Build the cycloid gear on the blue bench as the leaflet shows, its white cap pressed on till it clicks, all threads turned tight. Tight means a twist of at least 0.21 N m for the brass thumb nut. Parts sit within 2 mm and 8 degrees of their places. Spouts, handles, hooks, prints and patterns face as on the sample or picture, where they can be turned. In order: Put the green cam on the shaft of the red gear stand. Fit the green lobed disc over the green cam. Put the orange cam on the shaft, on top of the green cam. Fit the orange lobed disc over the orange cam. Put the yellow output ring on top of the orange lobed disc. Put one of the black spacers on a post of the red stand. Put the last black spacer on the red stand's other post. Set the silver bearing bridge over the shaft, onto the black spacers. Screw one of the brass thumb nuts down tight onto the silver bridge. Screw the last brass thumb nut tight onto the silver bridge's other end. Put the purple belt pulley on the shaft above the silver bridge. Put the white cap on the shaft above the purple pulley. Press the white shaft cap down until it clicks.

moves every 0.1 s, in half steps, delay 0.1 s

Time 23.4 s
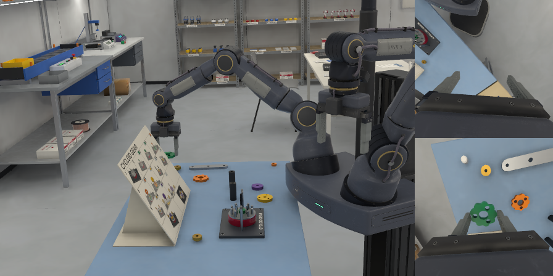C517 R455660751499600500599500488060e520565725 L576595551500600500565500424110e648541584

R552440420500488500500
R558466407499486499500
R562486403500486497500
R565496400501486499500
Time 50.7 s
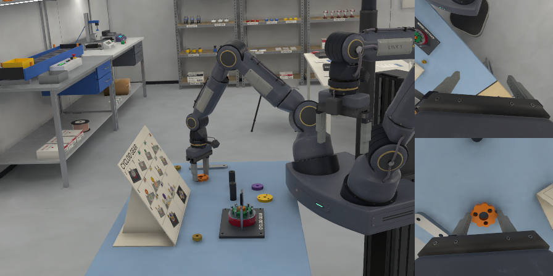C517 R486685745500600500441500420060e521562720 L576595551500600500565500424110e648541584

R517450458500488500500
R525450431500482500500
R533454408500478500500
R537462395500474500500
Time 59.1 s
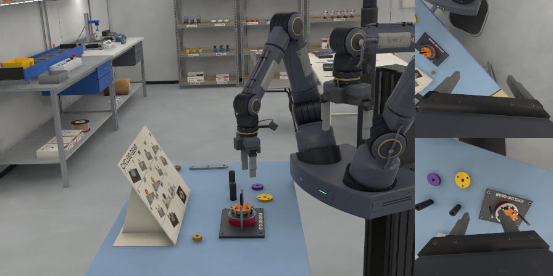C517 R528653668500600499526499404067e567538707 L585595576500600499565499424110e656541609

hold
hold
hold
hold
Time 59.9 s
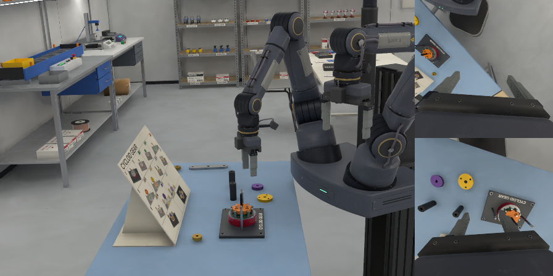C517 R529654671500600500526500404067e567538709 L585595578500600500565500424110e656541611

R513512518
R523528532
R532544545
R541560556
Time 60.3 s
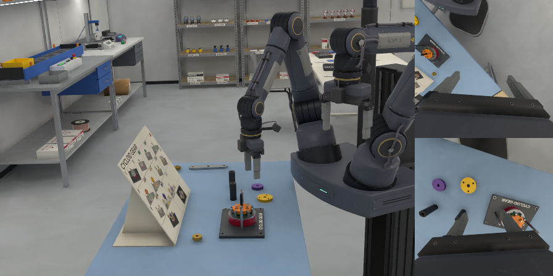C517 R533658675500600500526500404074e567538710 L585595578500600500565500424110e656541611

R545572563
R542574561
R533564544
R521550527
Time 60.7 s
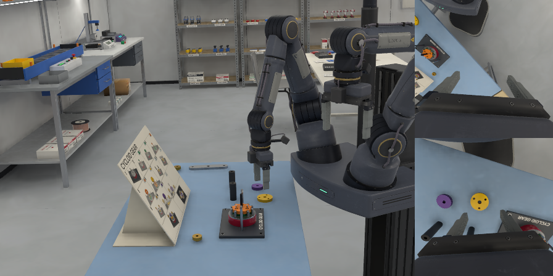C517 R541673687500600500526500404074e562541707 L585595578500600500565500424110e656541611

R512538516
R505522507
R502510504
hold
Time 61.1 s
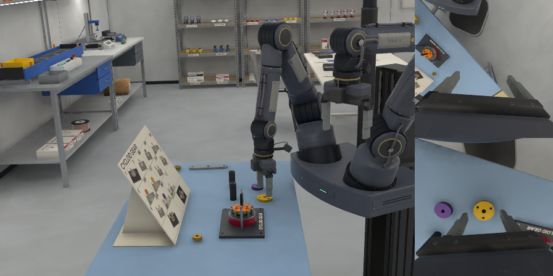C517 R543681690500600500526500404074e556546701 L585595578500600500565500424110e656541611

hold
hold
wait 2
R501508501
R503516500
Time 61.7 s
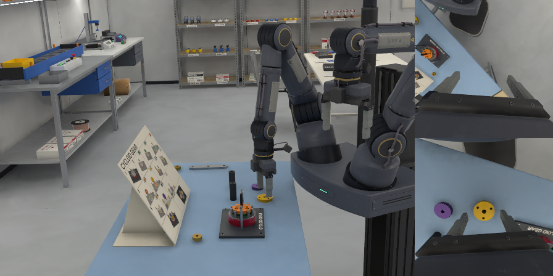C517 R543681690500600500526500404074e555546701 L585595578500600500565500424110e656541611

R503522500
R501524501
R500518503
R501510501
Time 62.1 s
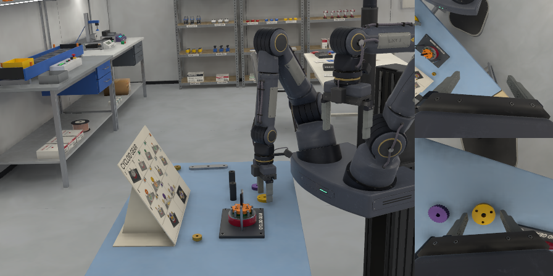C517 R544686690500600500526500404074e552550697 L585595578500600500565500424110e656541611

hold
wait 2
R500500503500500500475
hold
hold
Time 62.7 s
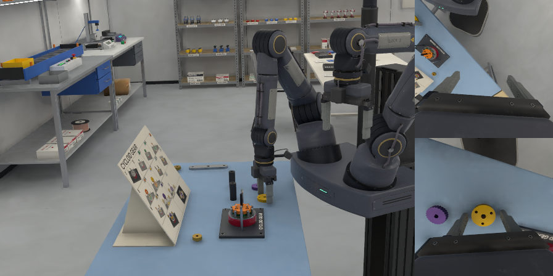C517 R544687690500600500526500404074e551551696 L585595578500600500565500424110e656541611

R501498501
hold
hold
hold
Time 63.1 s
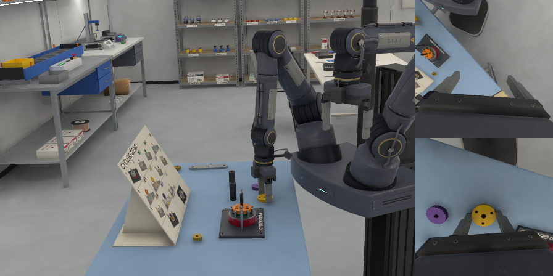C517 R544687690500600500526500404056e551551696 L585595578500600500565500424110e656541611

hold
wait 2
R501490501
R501478501
R500458497
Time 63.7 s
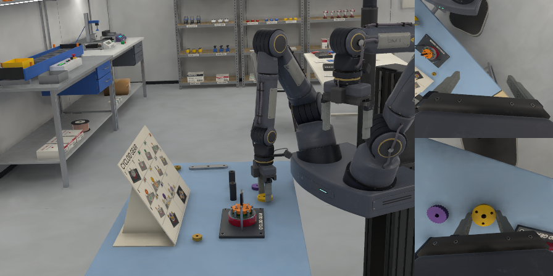C517 R543686690500600500526500404054e551550697 L585595578500600500565500424110e656541611

R494440489500498500500
R485430470500492500500
R474428449500488500500
R466434431500486500500
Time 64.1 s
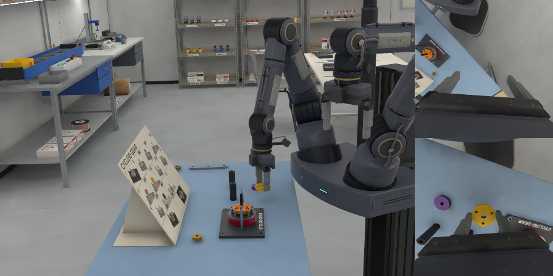C517 R541673685500600500530500405054e561542704 L585595578500600500565500424110e656541611

R460442417500482500500
R457454411500480500500
R455462410500480500500
R458468410499480501500
